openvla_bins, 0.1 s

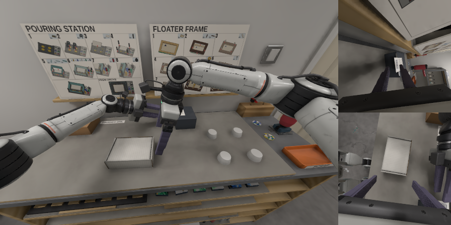R -39 93 439, -26 80 55, -7 -58 81, 128. L -32 2 602, 84 15 52, 44 -76 -49, 36. Base. Head -12 35. Camera 1290, 0 -81 -58

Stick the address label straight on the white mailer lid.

128 128 128 128 128 128 255 134 127 131 128 128 128 71 128 128 128 128 128
